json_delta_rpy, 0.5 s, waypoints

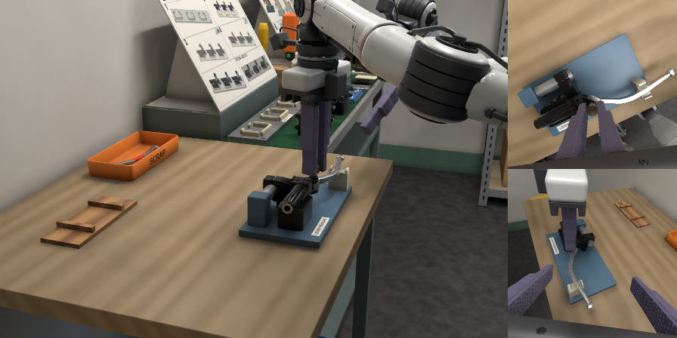R 446 -160 137, 54 53 -66, 70 -71 0, 128. L 488 -35 89, 0 0 -100, -55 -83 0, 17. Base. Camera 495 970 455, 9 -93 -35, -100 -9 0

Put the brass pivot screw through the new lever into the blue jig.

{"right": {"position": {"x": 0.3, "y": 0.1, "z": -0.2}, "rotation": {"roll": 0.7, "pitch": -0.2, "yaw": 0.0}}, "left": {"position": {"x": 1.1, "y": 0.0, "z": -0.7}, "rotation": {"roll": -0.1, "pitch": 0.0, "yaw": -63.1}, "grip": 0.07}, "base": {"forward": 0.3, "left": 0.0, "turn_left": 0.0}}
